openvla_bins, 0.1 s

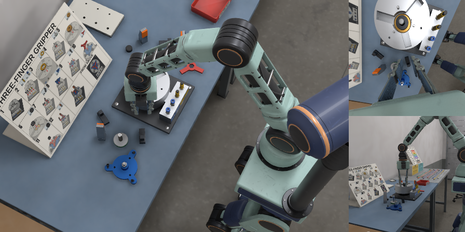R -102 -24 1875, -1 39 92, 100 -4 3, 29. Base. Camera 1849, 1 -39 -92

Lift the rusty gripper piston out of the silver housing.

130 110 131 128 128 128 53 128 128 128
